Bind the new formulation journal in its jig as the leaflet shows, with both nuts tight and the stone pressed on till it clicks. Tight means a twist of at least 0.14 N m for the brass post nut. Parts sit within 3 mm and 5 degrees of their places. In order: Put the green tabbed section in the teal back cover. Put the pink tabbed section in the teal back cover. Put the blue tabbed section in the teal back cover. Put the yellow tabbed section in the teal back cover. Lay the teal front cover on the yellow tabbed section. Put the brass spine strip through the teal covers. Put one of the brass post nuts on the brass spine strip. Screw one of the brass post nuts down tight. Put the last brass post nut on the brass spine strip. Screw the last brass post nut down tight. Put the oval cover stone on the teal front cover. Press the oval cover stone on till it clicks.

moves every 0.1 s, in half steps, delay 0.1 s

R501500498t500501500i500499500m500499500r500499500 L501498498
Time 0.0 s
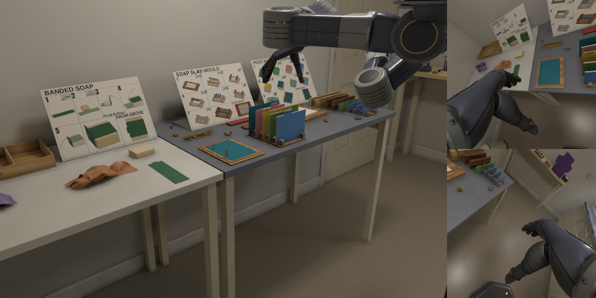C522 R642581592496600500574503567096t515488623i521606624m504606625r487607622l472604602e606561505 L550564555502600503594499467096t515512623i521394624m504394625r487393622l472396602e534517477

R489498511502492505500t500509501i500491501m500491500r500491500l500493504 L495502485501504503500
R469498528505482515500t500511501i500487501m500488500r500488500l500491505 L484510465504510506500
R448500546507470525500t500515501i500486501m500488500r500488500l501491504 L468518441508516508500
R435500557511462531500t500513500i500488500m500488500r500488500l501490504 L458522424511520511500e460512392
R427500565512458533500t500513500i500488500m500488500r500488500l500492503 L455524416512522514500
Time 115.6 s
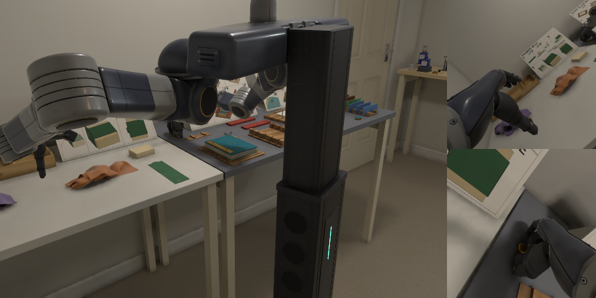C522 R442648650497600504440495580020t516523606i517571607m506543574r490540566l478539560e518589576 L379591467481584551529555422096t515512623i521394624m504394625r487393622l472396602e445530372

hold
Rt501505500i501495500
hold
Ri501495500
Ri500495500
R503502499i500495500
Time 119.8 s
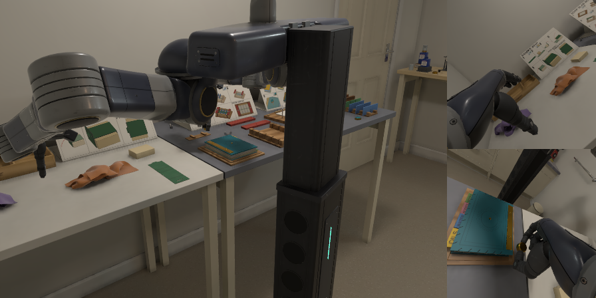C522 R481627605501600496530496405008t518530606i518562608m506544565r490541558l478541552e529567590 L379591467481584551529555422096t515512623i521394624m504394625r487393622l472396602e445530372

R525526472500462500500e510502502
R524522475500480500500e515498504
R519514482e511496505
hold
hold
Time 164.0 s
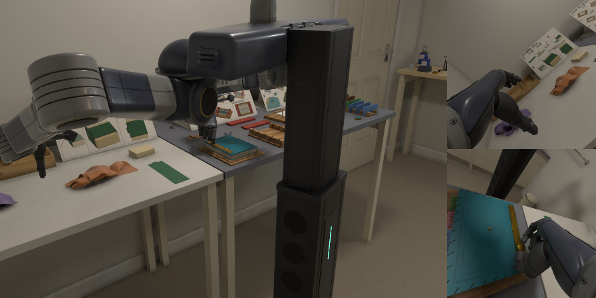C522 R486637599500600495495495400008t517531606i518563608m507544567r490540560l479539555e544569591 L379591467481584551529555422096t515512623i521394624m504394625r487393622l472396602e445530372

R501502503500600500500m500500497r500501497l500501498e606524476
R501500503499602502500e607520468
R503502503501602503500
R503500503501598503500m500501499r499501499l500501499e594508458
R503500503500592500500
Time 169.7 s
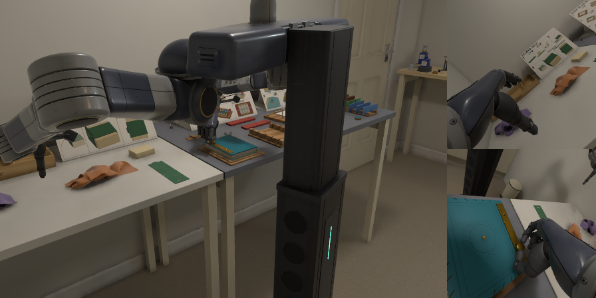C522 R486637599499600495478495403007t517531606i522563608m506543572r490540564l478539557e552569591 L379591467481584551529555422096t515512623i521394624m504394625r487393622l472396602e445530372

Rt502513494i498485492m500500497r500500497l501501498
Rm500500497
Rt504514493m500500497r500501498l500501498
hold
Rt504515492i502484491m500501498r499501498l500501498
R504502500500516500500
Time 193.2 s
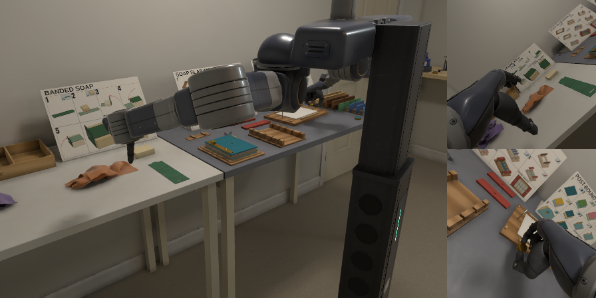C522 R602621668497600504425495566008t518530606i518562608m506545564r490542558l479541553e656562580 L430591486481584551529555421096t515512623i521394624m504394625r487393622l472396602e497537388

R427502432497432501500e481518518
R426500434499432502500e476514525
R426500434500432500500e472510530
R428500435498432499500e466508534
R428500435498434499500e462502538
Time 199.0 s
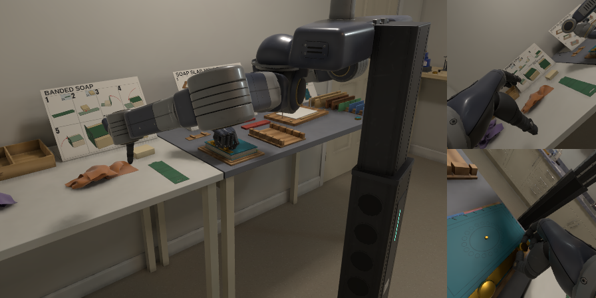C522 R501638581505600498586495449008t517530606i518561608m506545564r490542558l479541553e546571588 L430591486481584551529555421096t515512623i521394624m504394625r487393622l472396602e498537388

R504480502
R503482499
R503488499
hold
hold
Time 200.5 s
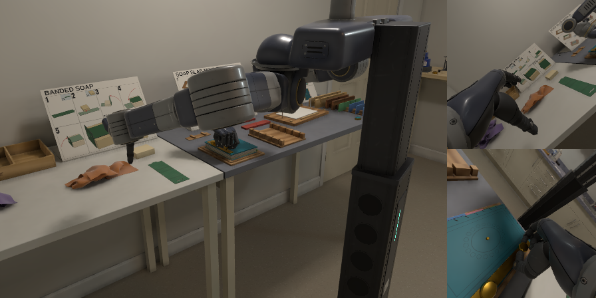C522 R501637581505600498586495449008t517530606i518561607m506545564r490542558l479541553e546571588 L430591486481584551529555421096t515512623i521394624m504394625r487393622l472396602e498537388

R504480502
R504480502
R504488500
hold
hold
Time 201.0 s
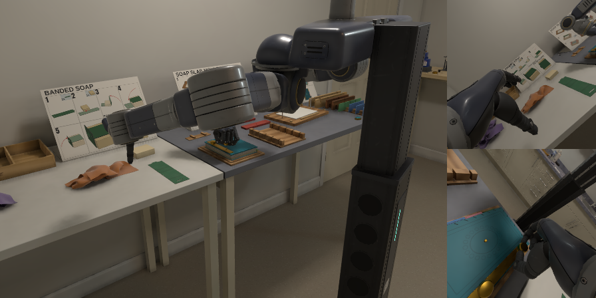C522 R501634581504600498586495449008t517530606i518561607m506545564r490542558l479541553e547569589 L430591486481584551529555421096t515512623i521394624m504394625r487393622l472396602e498537388

R502508501
R503516499
R503514499
R503508499
R504506502
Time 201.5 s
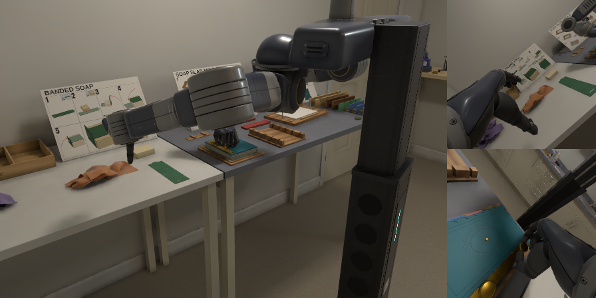C522 R501636581505600498586495449008t517530606i518561607m506545564r490542558l479541553e546571588 L430591486481584551529555421096t515512623i521394624m504394625r487393622l472396602e498537388

R504506502
hold
hold
R503492499
R503484499
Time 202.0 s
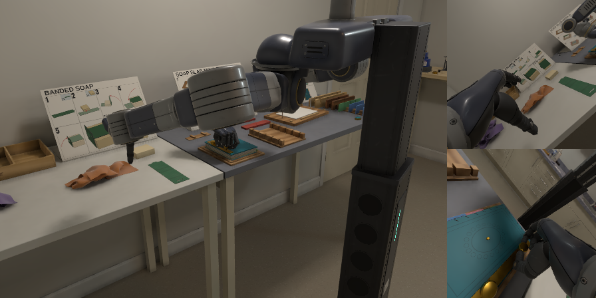C522 R501637581505600498586495449008t517530606i518561607m506545564r490542558l479541553e546571588 L430591486481584551529555421096t515512623i521394624m504394625r487393622l472396602e498537388

R503482499
R504482500
R504488500
hold
hold
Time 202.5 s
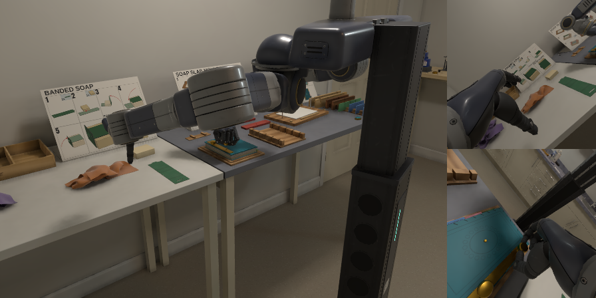C522 R501634581504600498586495449008t517530606i518561607m506545564r490542558l479541553e547570589 L430591486481584551529555421096t515512623i521394624m504394625r487393622l472396602e498537388

R504508502
R504516502
R502514501
R503508499
R504506500
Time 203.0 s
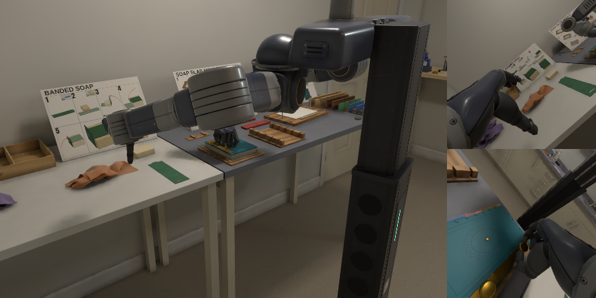C522 R501636581505600498586495449008t517530606i518561607m506545564r490542558l479541553e546571588 L430591486481584551529555421096t515512623i521394624m504394625r487393622l472396602e498537388

R504506502
R502504501
hold
hold
R503492499
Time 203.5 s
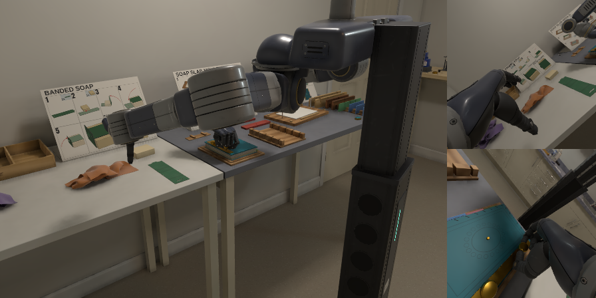C522 R501638581505600498586495449008t517530606i518561607m506545564r490542558l479541553e546571588 L430591486481584551529555421096t515512623i521394624m504394625r487393622l472396602e498537388

R503484499t499501500r500501499
R504480502
R504482502
R504488500
hold
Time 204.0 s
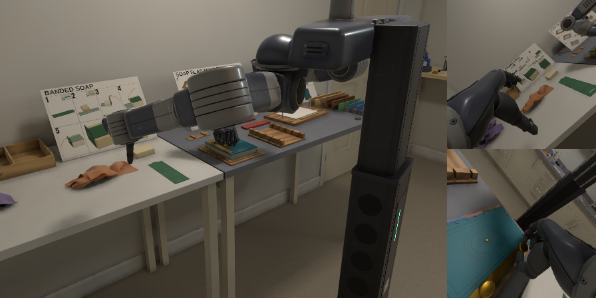C522 R501634581505600498586495449008t517530606i518561607m506545564r490542557l479541552e547570589 L430591486481584551529555421096t515512623i521394624m504394625r487393622l472396602e498537388

hold
hold
R501508498e496496494
R502516496
R503514497
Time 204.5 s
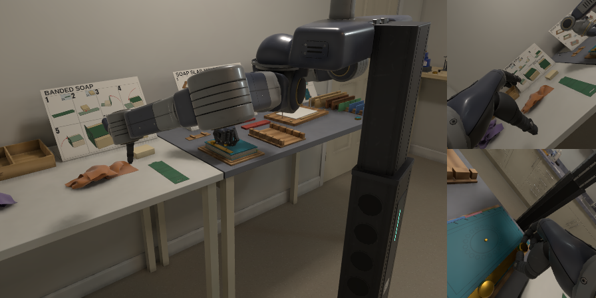C522 R501635581504600498586495449008t517530606i518561607m506545564r490542557l479541552e547570589 L430591486481584551529555421096t515512623i521394624m504394625r487393622l472396602e498537388

R503510499
R502506501
R504506500
hold
hold
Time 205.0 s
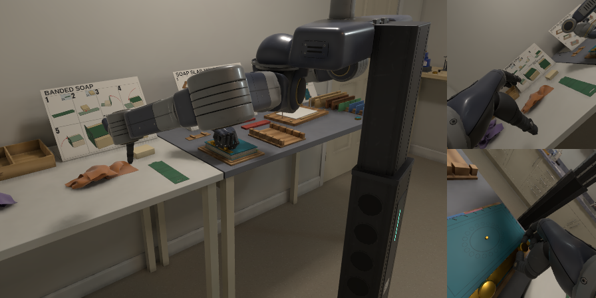C522 R501638581505600498586495449008t517530606i518561607m506545564r490542557l479541552e546571588 L430591486481584551529555421096t515512623i521394624m504394625r487393622l472396602e498537388

R502498501t500502498i501496499l500501500
hold
hold
R502500501
R504502502
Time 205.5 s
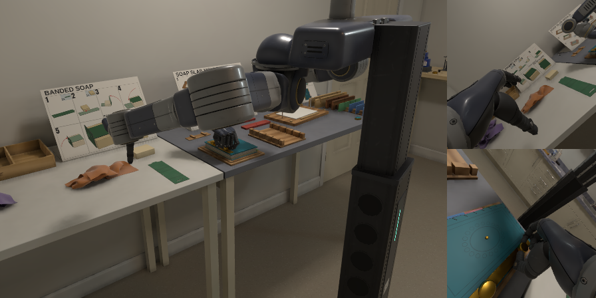C522 R501638581505600498586495449008t517530606i519561608m506545564r490542557l478542552e546571588 L430591486481584551529555421096t515512623i521394624m504394625r487393622l472396602e497537388

R504502500
hold
hold
R502500501499532502500t500503498i500493497l500500499
R502500501499564502500m500500499
R502500501500584500500i501493497r499501499e552520535
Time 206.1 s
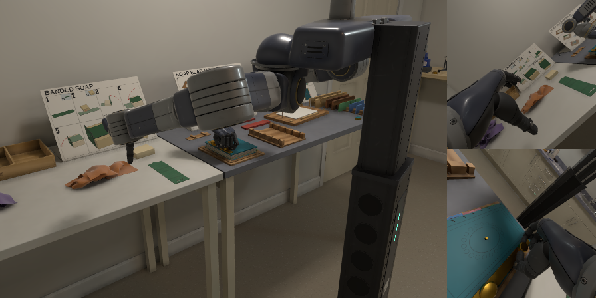C522 R501638581504600497580495441007t517531606i518561608m506545564r490542557l478542552e548572589 L430591485481584551529555421096t515512623i521394624m504394625r487393622l472396602e497537388

R501500503500598500500
R501500503499604502500
R501500503499604502500r500500499e607542534
R501500503499602502500m500501499
R502500505499600502500e609544509
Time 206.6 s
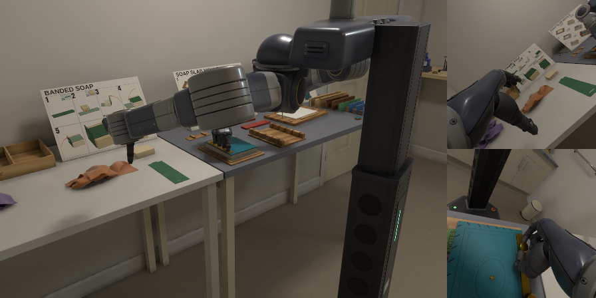C522 R500638581500600496503496400007t517531605i518562608m506545563r489543556l478542551e570581599 L430591486481584551529555421096t515512623i521394624m504394625r487393622l472396602e497537388

R502498505499598502500
R502498505499594502500
R503500503500590500500e581530484
R503500503500586500500
R503500503499582502500
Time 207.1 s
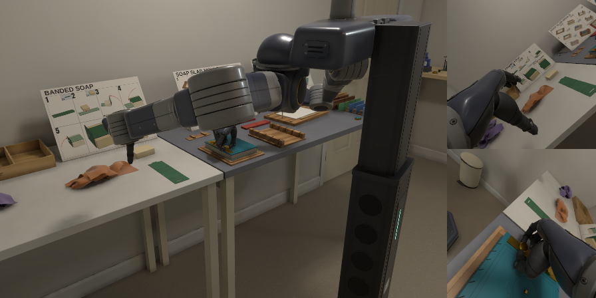C522 R500638581497600497423495436007t517531606i518562608m506546563r490543556l478542551e597592598 L430591485481584551529555421096t515512623i521394624m504394625r487393622l472396602e497537388

R503500503501580503500
R503500503502578501500
R503498503500578500500
R503498503500584500500
R503498503500590500500
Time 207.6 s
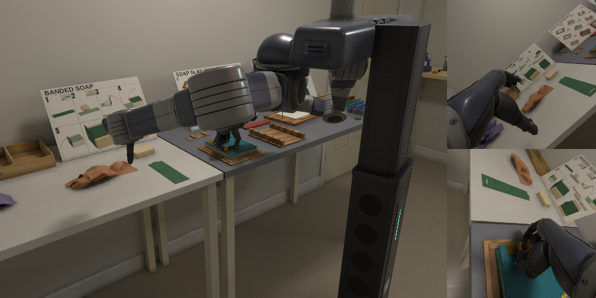C522 R500638581495600500400495507007t517531606i518561608m506546563r490543556l478542551e606602588 L430591486481584551529555421096t515512623i521394624m504394625r487393622l472396602e497537388

R504498502500596500500e448548443
R504498502503602499500
R504498502503604499500e411512473
R506498502502602501500
R506498502502590501500
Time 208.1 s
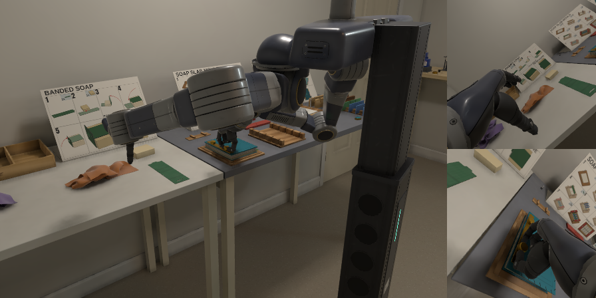C522 R501638581497600504446495584007t517531606i518561608m506546563r490543556l478542551e590613574 L430591486481584551529555421096t515512623i521394624m504394625r487393622l472396602e497537388

R504498500500574500500e422484495
R504498500500544500500
hold
hold
hold
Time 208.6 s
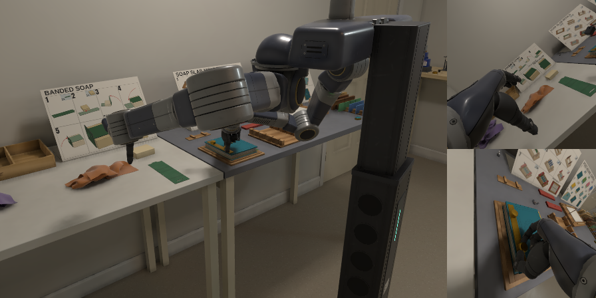C522 R501638581499600506498494600007t517531606i518561608m506546563r490543556l478542551e574611572 L430591486481584551529555421096t515512623i521394624m504394625r487393622l472396602e497537388

Rt500502499i501495498
Rt500501499i500498499
R504498502500492500500t500499500i500501500
R504498502500482500500t500497500i500502500
R504498502500464500500t500496501i500503500
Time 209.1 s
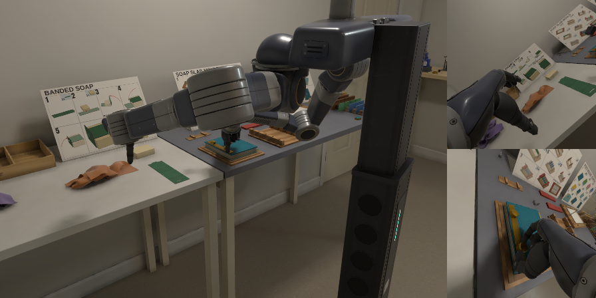C522 R501638581500600506494494600009t518530606i518562609m506546563r490543556l478542551e575611572 L430591486481584551529555421096t515512623i521394624m504394625r487393622l472396602e497537388

R504500502498444499500t499496500i499504499
R502500501498420499500t499496500i499505500m500499505r500498504l501498502e580512510
R502500501499402502500t499499499i499503499m500499506r500499503l501497503e594504514
R500500500499394502500m500500506r500498507l501498506
R500500500499392502500t500501500m500500506r500500504l500499504e579474540
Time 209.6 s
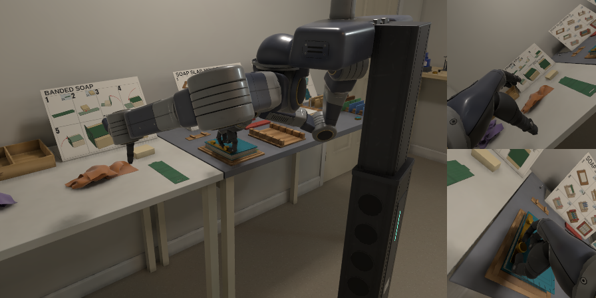C522 R501638582497600504431495572016t517525606i517568608m506544567r490541559l479539554e592613574 L430591486481584551529555421096t515512623i521394624m504394625r487393622l472396602e497537388

R500498500499398502500m500499505
R502498501499404502500m500499504r500500502l500500502
R502500501497410501500m500499503r500500502
R502498501497414501500r500500502l501500502
R501496498497416501500r500500502
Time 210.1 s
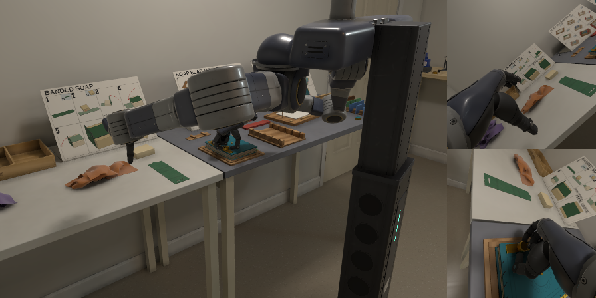C522 R501638582496600500401496489015t517526606i517568607m506543574r490541564l478539558e605601590 L430591486481584551529555421096t515512623i521394624m504394625r487393622l472396602e497537388

R498496499499418502500
R498498499499416502500r500499501
R499498497498412499500r500499501
R499498497498408499500
R501498498499404502500e400458510
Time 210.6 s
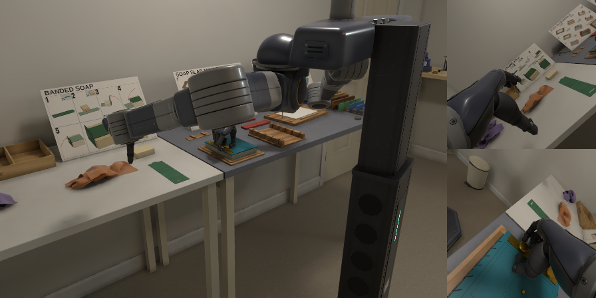C522 R500638581497600496441495420015t517526606i517568607m506543574r490540566l479539559e593590599 L430591486481584551529555421096t515512623i521394624m504394625r487393622l472396602e497537388

R502498496499400502500
R502498496500396500500
R503498497502394501500e379452473
R503498497502394501500
R503498499502404501500
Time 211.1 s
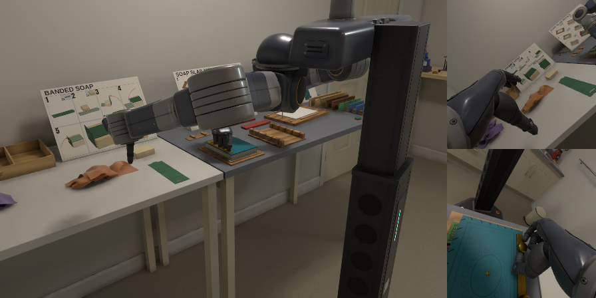C522 R500638580501600495534495406015t517526606i517568607m506543574r490540566l479539559e564578598 L430591486481584551529555421096t515512623i521394624m504394625r487393622l472396602e497537388

R504500500501420498500
R506500500501452498500
hold
R504500502502498501500
hold
